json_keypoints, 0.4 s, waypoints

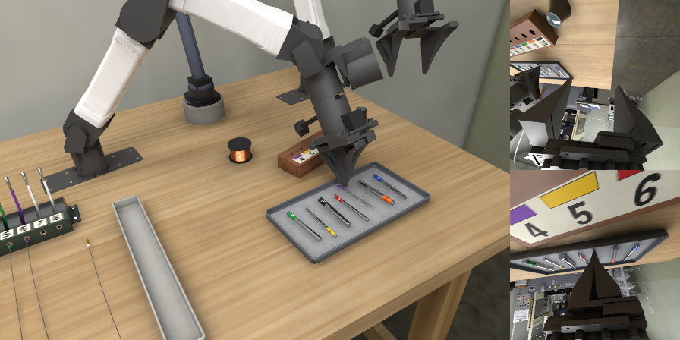R 430 52 872, 57 1 -82, -1 100 0, 0. L 328 332 978, 50 -25 -83, 40 91 -4, 75. Camera 832 -387 1309, -69 44 -57, 56 82 -5
{"right": {"points": [361.7, 51.0, 970.3, 430.4, 42.1, 871.8, 430.2, 62.1, 871.9]}, "left": {"points": [268.5, 362.9, 1077.6, 347.6, 375.7, 976.4, 309.4, 288.8, 980.1]}}

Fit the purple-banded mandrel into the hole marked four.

{"right": {"points": [361.6, 50.9, 969.8, 430.3, 31.5, 871.2, 429.7, 72.5, 871.3]}, "left": {"points": [268.5, 362.9, 1077.7, 347.6, 375.8, 976.5, 309.4, 288.9, 980.2]}}
